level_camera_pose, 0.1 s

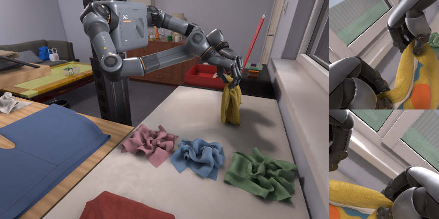R 269 257 709, 25 96 -13, 85 -28 -44, 1, tips 18 45 120, 25 62 125, 6 63 125, -13 57 122. L 318 256 830, 13 96 -25, -50 28 82, 2, tips 18 -43 121, 25 -62 125, 6 -60 124, -13 -54 121. Base. Camera 1199, 0 47 88, 100 0 0
R567564427525596487585472456001t500500500i500500500m500500500r500500500 L579564458513596475450528582002t500500500i500500500m500500500r500500500 B500500500

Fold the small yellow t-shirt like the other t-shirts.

R567559427525596487585472456000t503523488i498478491m500488495r500499500 L580559457513596475450528582000t503474486i498523491m500511495
